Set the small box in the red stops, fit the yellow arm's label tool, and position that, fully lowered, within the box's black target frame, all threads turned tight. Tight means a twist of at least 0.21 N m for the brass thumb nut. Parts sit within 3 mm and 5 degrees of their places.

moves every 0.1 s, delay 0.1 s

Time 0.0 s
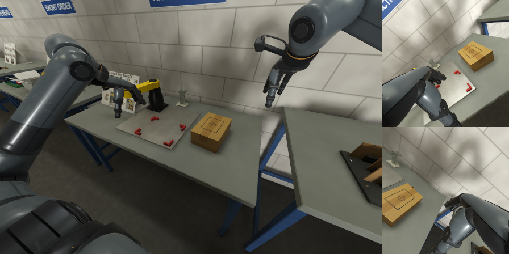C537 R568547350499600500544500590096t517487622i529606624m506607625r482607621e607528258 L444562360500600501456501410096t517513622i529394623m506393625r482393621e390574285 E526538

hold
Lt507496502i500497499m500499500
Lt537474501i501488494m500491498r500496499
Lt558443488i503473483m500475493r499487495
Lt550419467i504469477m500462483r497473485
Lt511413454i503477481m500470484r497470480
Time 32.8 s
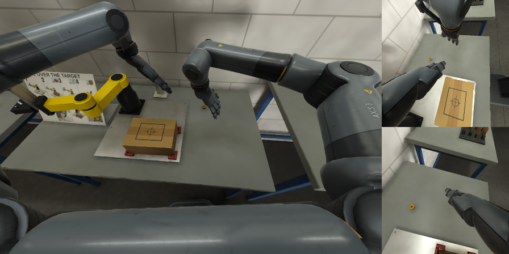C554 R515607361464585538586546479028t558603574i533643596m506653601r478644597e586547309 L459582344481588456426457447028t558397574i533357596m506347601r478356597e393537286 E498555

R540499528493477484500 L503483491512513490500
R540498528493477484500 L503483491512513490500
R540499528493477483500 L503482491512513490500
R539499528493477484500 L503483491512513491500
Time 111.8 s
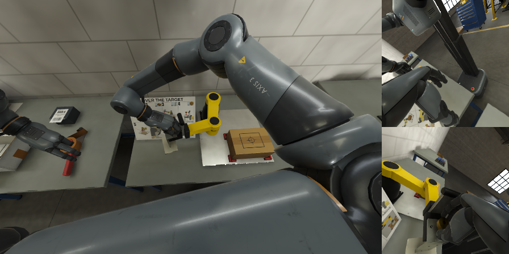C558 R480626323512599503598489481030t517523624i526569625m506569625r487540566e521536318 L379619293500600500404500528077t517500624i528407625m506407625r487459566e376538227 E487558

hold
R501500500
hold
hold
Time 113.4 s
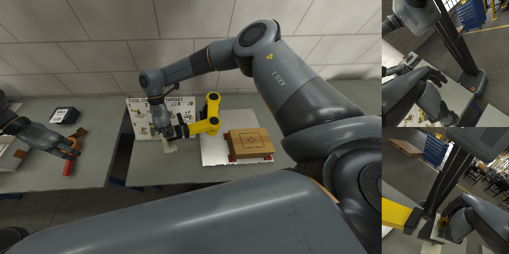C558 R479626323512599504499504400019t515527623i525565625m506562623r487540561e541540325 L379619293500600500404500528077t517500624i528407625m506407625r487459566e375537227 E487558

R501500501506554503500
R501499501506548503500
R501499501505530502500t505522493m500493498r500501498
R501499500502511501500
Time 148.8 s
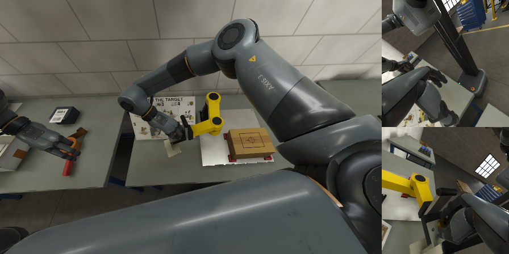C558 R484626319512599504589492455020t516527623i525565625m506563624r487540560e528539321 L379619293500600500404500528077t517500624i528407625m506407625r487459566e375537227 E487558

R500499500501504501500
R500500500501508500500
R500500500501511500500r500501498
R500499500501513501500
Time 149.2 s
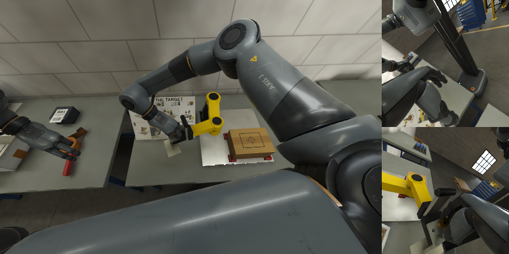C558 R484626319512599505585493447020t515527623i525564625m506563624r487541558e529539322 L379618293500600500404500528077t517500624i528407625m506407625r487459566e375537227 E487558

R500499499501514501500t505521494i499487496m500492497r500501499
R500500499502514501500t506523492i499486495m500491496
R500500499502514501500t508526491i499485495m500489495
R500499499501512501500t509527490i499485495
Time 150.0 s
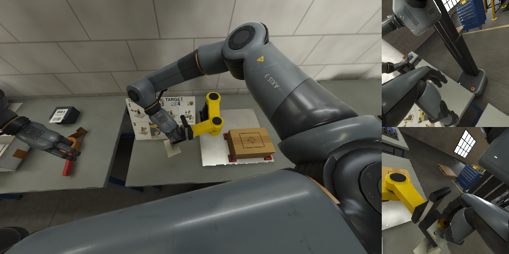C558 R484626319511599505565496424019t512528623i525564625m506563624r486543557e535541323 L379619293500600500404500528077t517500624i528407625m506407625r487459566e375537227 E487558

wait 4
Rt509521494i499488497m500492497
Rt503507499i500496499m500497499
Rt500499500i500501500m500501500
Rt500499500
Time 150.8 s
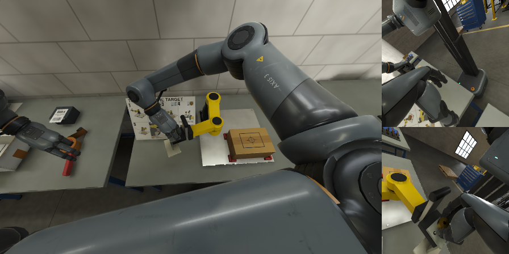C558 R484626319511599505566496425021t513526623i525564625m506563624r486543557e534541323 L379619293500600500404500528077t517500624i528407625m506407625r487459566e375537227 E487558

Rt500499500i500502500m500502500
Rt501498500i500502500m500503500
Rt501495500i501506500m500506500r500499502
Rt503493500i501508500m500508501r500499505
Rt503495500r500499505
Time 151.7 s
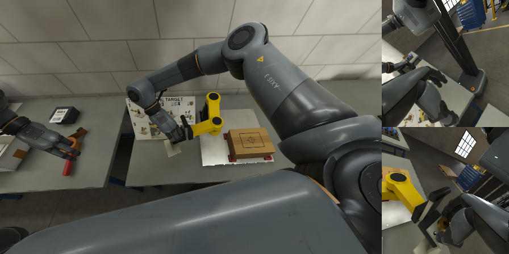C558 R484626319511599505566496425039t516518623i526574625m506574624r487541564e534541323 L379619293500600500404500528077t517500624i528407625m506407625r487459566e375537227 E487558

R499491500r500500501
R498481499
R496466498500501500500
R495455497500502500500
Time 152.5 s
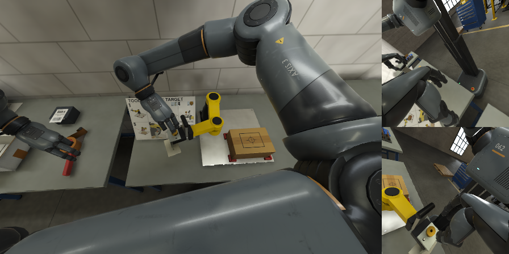C558 R482605318511599504558497419038t517519623i526574625m506574625r487540566e539531323 L379619293500600500404500528077t517500624i528407625m506407625r487459566e376537227 E487558

R508498504501528499500
R509499504501529500500
R509500503501529500500e528497501
R508499503501529499500
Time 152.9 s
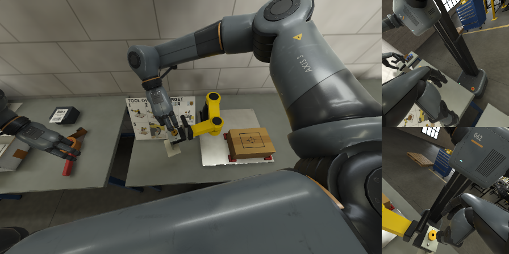C558 R485603319514599501522498402038t517519623i526574625m506574625r487540566e549530324 L379619293500600500404500528077t517500624i528407625m506407625r487459566e375537227 E487558

R508499504501529499500
R509499504501529500500
R509499503501529500500
R509499503501529500500
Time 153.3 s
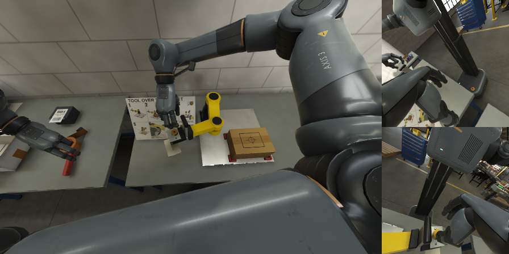C558 R489602321515599497479500402038t517519623i526574625m506574625r487540566e561529324 L379618293500600500404500528077t517500624i528407625m506407625r487459566e376537227 E487558

R509499503501529499500
R509499503502529499500
R508499503502528500500
R508499504501528500500
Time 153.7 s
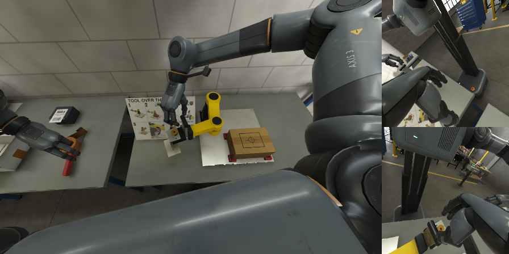C558 R492602322514599493439503421038t517519623i526574625m506574625r487540566e575527320 L378618293500600500404500528077t517500624i528407625m506407625r487459566e375537227 E487558

R509499504501528500500e525490486
R508501503501527500500
R506507501501521500500
R505513501501514500500
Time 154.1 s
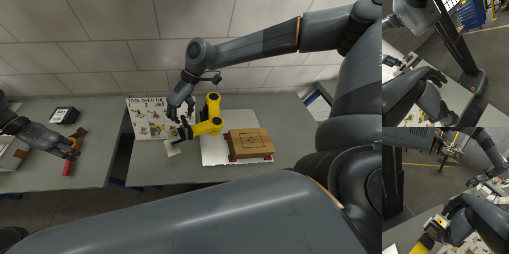C558 R495602324511599489412504452038t517519623i526574625m506574625r487540566e586523315 L379619293500600500404500528077t517500624i528407625m506407625r487459566e375537227 E487558

R502519501501507500500
R501523501
R500519500500500500500
R500513500
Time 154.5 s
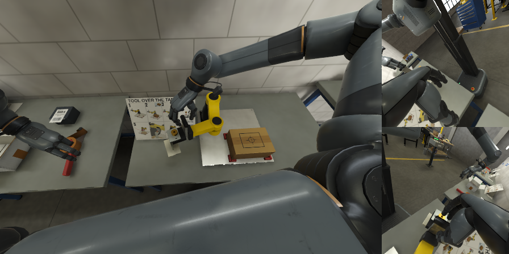C558 R497609324510599489407505464038t517519623i526574625m506574625r487540566e588526314 L379619293500600500404500528077t517500624i528407625m506407625r487459566e375537227 E487558

R500506499500500500500
hold
hold
R500500500
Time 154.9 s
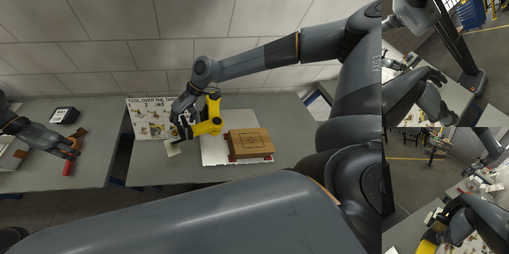C558 R497613324510599488407505465038t517519623i526574625m506574625r487540566e588527315 L379619293500600500404500528077t517500624i528407625m506407625r487459566e375537227 E487558

Rt500502500i500495499m500497500
Rt500505500i499493499m500495500
Rm500495500
Rt500504500i500496500m500495500
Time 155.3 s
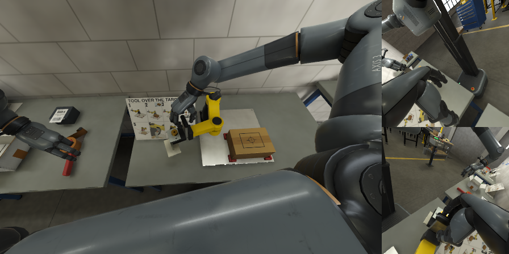C558 R497613324510599489407505465031t517522623i526569624m506571625r487540566e588527315 L379619293500600500404500528077t517500624i528407625m506407625r487459566e375537227 E487558

Rt500503500i500496500m500495500
Rt500504500m500495500
Rt500504500i500496500m500495500
Rt500504500i500496500m500495500
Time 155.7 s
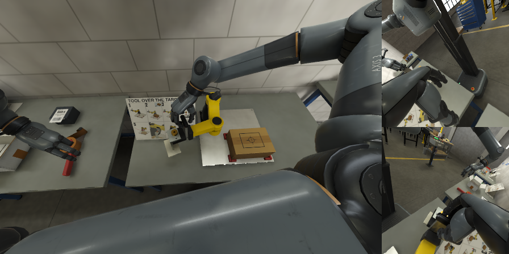C558 R497613324510599489407505465021t517526623i525565624m506564625r487540566e588527315 L379619293500600500404500528077t517500624i528407625m506407625r487459566e375537227 E487558

Rt500504500i500496500m500495500
Rt500504500i500496500m500500499
Rt500504500i500501500m500501499
Rt500504500
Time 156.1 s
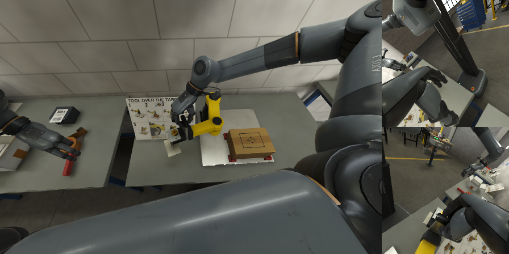C558 R497613324510599489407505465014t517531623i525561625m506562625r487540566e588527315 L379619293500600500404500528077t517500624i528407625m506407625r487459566e376537227 E487558

Rt500504500
Rt500504500
Rt500504500
Rt500501500
Rt501510496i500495498m500495498r500500499
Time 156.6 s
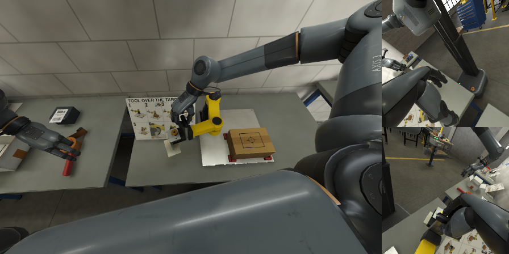C558 R497613324510599489407505465011t517536624i525563625m506564624r487540566e588527315 L379619293500600500404500528077t517500624i528407625m506407625r487459566e375537227 E487558

Rt502520492i499489497m500490496r500500497
Rt504527487i499486495m500486494
Rr500500497
R501499500i499487495r500500497
R504499500t504525489r500500497
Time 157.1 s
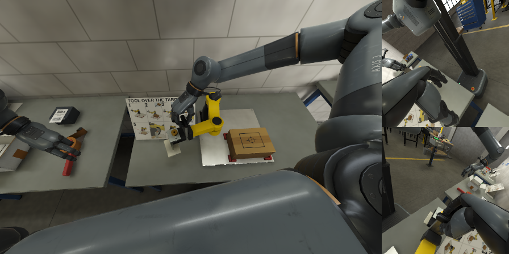C558 R497613324509599488407505465007t517539622i525561624m506562624r487540563e588527315 L379619293500600500404500528077t517500624i528407625m506407625r487459566e375537227 E487558

R509499501r500500497
R517499502
R525499504t504523489i499485495m500486494r500501497
R534499506500500499500
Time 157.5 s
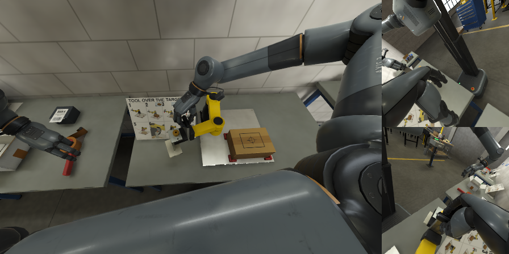C558 R500613324509599488407504464007t517540622i525563624m506563624r487540560e592528314 L379619293500600500404500528077t517500624i528407625m506407625r487459566e376537227 E487558

R541499508500499499500
R547499509500497499500r500501499
R551499510501495499500
R551499510501492499500
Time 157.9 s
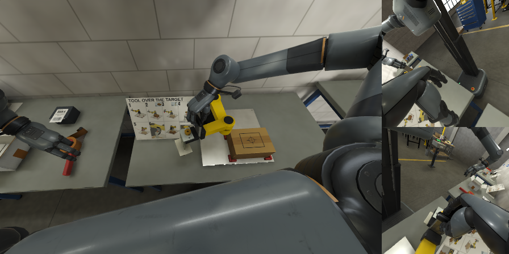C558 R515613325509599488408504462007t517540622i525563624m506563624r487542557e601528306 L379619293500600500404500528077t517500624i528407625m506407625r487459566e376537227 E487558

R550499511500490499500
R549499512500488498500
R549498513501486498500
R547498513501485498500e505497492
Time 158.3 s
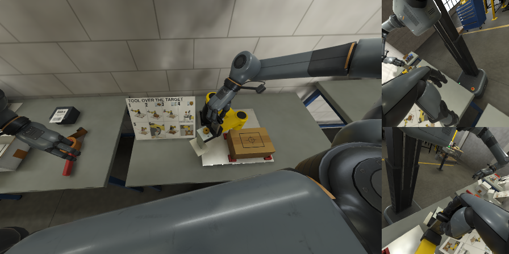C558 R535613329510599490414504449007t517540622i525563624m506563624r487542557e609529298 L379619293500600500404500528077t517500624i528407625m506407625r487459566e376537227 E487558

R546498513500484499500e502497496
R543498514500483499500
R541498514501482498500
R539498515501482498500
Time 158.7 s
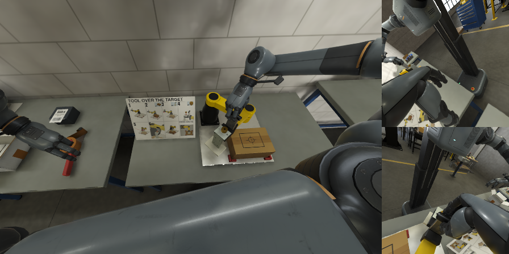C558 R554613333512599492428503431007t517540622i525563624m506563624r487542557e610528296 L379619293500600500404500528077t517500624i528407625m506407625r487459566e375537227 E487558

R537498515500482499500
R535498515501482499500
R534498515501481498500
R533498515501481498500
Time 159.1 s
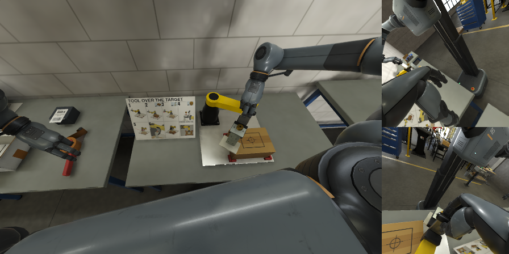C558 R569613339513599496449504414007t517539622i525562624m506563624r487542557e610529296 L379619293500600500404500528077t517500624i528407625m506407625r487459566e375537227 E487558

R532497515500482499500
R532497515501482499500e494497506
R531497516501482499500
R527497516501484499500
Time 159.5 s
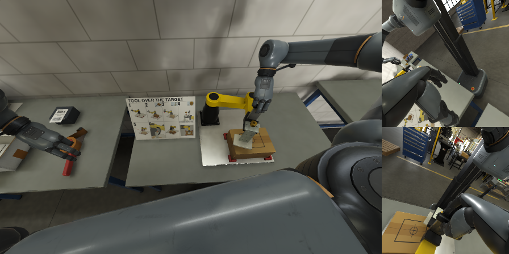C558 R583613346514599500474504403007t517539622i525562624m506562624r487542557e608529299 L379619293500600500404500528077t517500624i528407625m506407625r487459566e375537227 E487558

R523497515501485499500
R519497513501487499500
R516497510501490499500
R511497507501494499500
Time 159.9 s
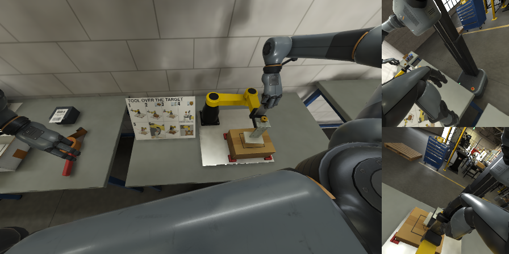C558 R593613352514599503497504400007t516538622i525561624m506562624r487542557e605530301 L379618293500600500404500528077t517500624i528407625m506407625r487459566e375537226 E487558

R507497505501496499500
hold
R501497500501499500500
hold
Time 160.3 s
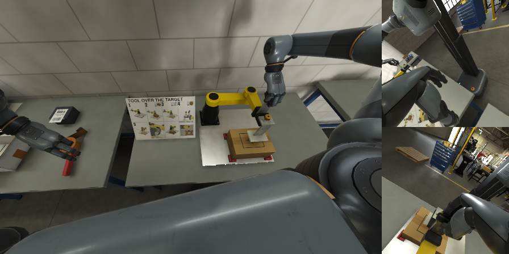C558 R597613355514599504504504400007t516538622i525561624m506562624r487542557e604530303 L378618293500600500404500528077t517500624i528407625m506407625r487459566e375537226 E487558

hold
hold
R500499499500500500500
hold
R500499499
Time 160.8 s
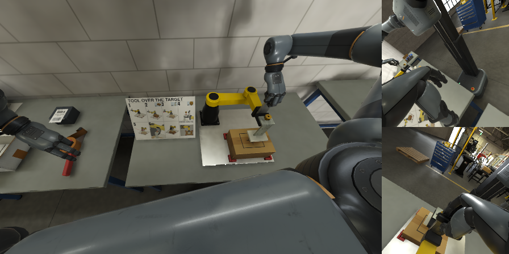C558 R597613355514599504504503400007t516538622i525561624m506562624r487542557e604530303 L379618293500600500404500528077t517500624i528407625m506407625r487459566e375537227 E487558

hold
Rt503515494i499492497m500492496
Rt500503499i500499499m500498499
Rt500499500i500501500m500501500
Rt500499500i500502500m500502500
Rt500499500i500502500m500502500
Rt500499500i500502500m500502500
Rt500492500i500505500m500505500r500499503
Rt501489500i500504500m500504500r500499505
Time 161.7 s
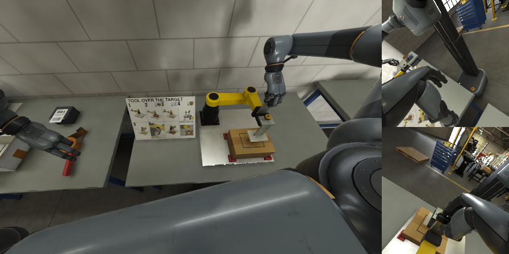C558 R597613355514599504504504400013t516535623i525564624m506565624r487542557e604530303 L379618293500600500404500528077t517500624i528407625m506407625r487459566e375537227 E487558

Rt501492500m500502500r500498506
Ri500501501m500500501r500499506
R500498500
R500494500501500500500r500500503
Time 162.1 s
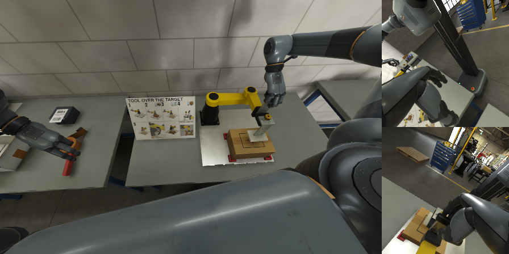C558 R597613355514599504504504400026t517526623i525568624m506568624r487540564e605530303 L379618293500600500404500528077t517500624i528407625m506407625r487459566e375537227 E487558

R500491500t500500501
R500491500
R500493499
hold
